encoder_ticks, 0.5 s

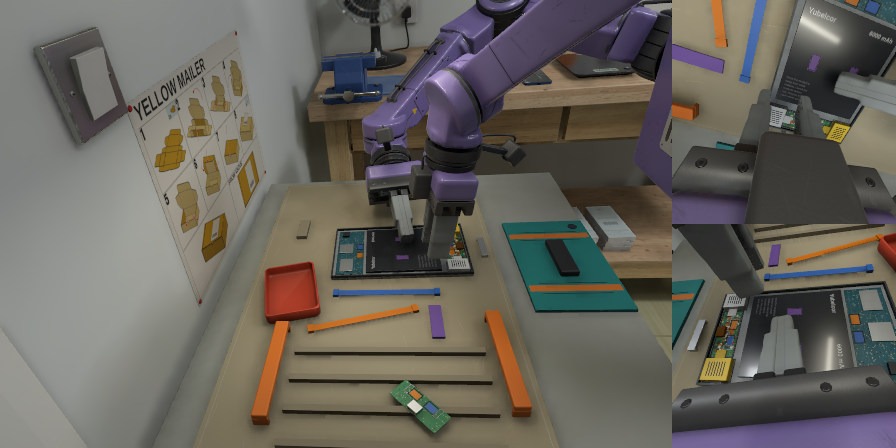R joints 106 35 51 90 19 -55 89, 510 -17 40, -15 88 -45, 99 17 0, 0. L joints 148 0 35 105 -18 -54 74, 470 44 66, 13 2 -99, 15 -99 0, 29. Torso joints 660. Base. Camera 522 568 449, 14 -82 -55, -99 -10 -10
3259,2447,2623,3070,2266,1424,3058,0,3729,2044,2443,3243,1848,1439,2892,29,660,0,0,2048

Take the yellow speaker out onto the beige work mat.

3258,2446,2622,3069,2265,1425,3058,0,3630,1943,2538,3111,1931,1347,2898,29,661,0,0,2048
